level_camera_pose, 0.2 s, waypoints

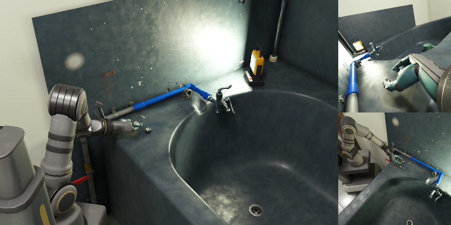R -127 857 1126, 37 42 83, 91 0 -41, 25, tips 13 13 104, 13 65 105, 5 36 62. Camera 1442, 0 58 81, 100 0 0
R468714531537542583591500459025t500500500i500500500m500500500

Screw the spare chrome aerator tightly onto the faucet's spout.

R474713522538542582591500458024
